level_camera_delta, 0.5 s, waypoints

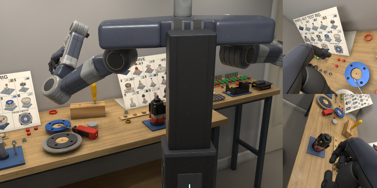R 300 437 1511, 1 100 -1, -99 0 -14, 7, tips 18 31 106, 18 63 108, 6 44 74, -10 40 66, -21 39 59. L -377 427 1434, 0 100 1, 93 0 -36, 96, tips 15 12 123, 24 -101 126, 6 -106 125, -10 -40 66, -22 -39 60. Base. Camera 743, -1 36 93, 100 2 0

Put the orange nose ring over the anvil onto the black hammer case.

R500500500500500500501t500499501i500500500m500499499r500500500l500500500 L500500500t500500500i500496498m500500500r500500500l500500501 B461602332
